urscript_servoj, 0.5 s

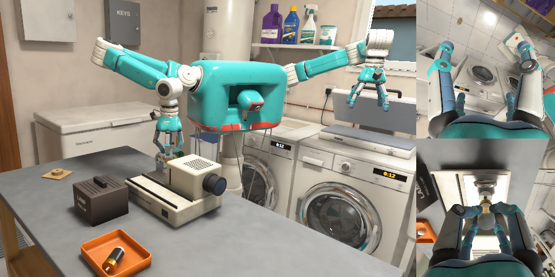R joints 33 109 -43 135 97 -71 -24, 282 -422 154, 0 0 -100, 42 91 0, 22, tips 0 -16 122, 18 0 122, 0 19 122, -17 0 122. L joints 106 53 -84 76 -68 96 -44, 521 217 337, 0 0 -100, 0 -100 0, 126, tips 0 73 123, 73 0 123, 0 -73 123, -73 0 123. Torso joints 508. Base. Camera 1220 -738 499, -86 43 -29, 43 90 5
servoj([0.5746, 1.8944, -0.7418, 2.3495, 1.6883, -1.2305, -0.4229]) # right
rq_move(211) # right
set_thumb([0.000, -0.016, 0.122]) # right
set_index([0.018, 0.000, 0.122]) # right
set_middle([0.000, 0.019, 0.122]) # right
set_ring([-0.017, 0.000, 0.122]) # right
servoj([1.8558, 0.9194, -1.4577, 1.3304, -1.1907, 1.6765, -0.7714]) # left
rq_move(0) # left
set_thumb([0.000, 0.073, 0.123]) # left
set_index([0.073, 0.000, 0.123]) # left
set_middle([0.000, -0.073, 0.123]) # left
set_ring([-0.073, 0.000, 0.123]) # left
set_torso([0.508])
set_base([0.000, 0.000, 0.0000])

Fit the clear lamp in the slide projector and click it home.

servoj([0.5572, 1.8937, -0.7538, 2.3577, 1.6593, -1.2158, -0.4139]) # right
rq_move(242) # right
set_thumb([0.000, 0.014, 0.098]) # right
set_index([-0.023, 0.000, 0.085]) # right
set_middle([0.000, -0.023, 0.084]) # right
set_ring([0.023, 0.000, 0.087]) # right
set_base([0.000, 0.000, -0.0001])
